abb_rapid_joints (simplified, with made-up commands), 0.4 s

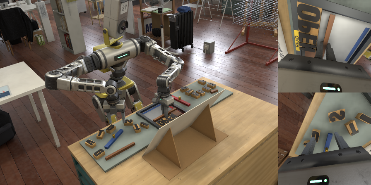R joints 111 60 -117 116 -85 78 -85, 392 -259 76, 1 0 -100, 67 74 0, 64. L joints 73 8 -72 74 69 -99 151, 487 3 41, 0 0 -100, -100 0 0, 12. Torso joints 381. Base. Camera 1405 -774 904, -71 48 -51, 60 79 -10
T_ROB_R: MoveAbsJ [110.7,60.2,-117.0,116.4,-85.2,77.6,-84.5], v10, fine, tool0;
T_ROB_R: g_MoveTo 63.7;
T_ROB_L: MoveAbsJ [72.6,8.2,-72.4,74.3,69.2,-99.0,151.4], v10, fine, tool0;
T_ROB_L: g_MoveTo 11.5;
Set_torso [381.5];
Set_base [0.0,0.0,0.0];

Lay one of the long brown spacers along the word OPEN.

T_ROB_L: MoveAbsJ [72.2,7.5,-72.7,73.4,68.7,-98.4,151.3], v20, fine, tool0;
T_ROB_L: g_MoveTo 6.6;
Set_base [0.2,0.0,0.0];
